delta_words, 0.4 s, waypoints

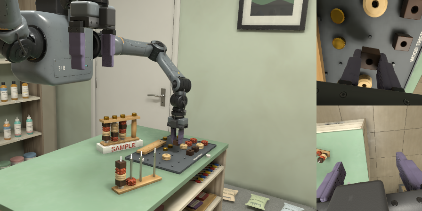R -139 48 674, 0 100 0, -43 0 -90, 94. L 114 487 1490, 1 100 0, 82 0 -57, 30. Base. Camera 563, 1 20 98, 100 -4 0

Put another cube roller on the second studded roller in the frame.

R right 0 L left 66 up 46 near 121 cw 5 close 29 B500500500
